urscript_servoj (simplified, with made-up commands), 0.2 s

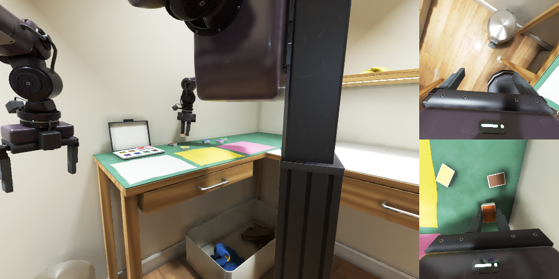R joints 88 63 -101 69 -71 6 21, 536 -465 871, 10 6 -99, 97 -23 8, 30. L joints 62 67 -72 116 -80 -20 135, 434 279 872, 18 0 -98, 0 -100 0, 110. Torso joints 724. Base. Camera -92 490 1031, 43 -89 -17, -90 -44 0
right: servoj([1.5383, 1.0981, -1.7711, 1.2121, -1.2397, 0.1106, 0.3583])
right: rq_move(186)
left: servoj([1.0905, 1.1735, -1.2602, 2.0241, -1.3959, -0.3514, 2.3495])
left: rq_move(0)
set_torso([0.724])
set_base([0.000, 0.000, 0.0000])

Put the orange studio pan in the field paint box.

right: servoj([1.5215, 1.1019, -1.7303, 1.2736, -1.2621, 0.0758, 0.5678])
right: rq_move(199)
set_base([0.000, 0.000, -0.0001])
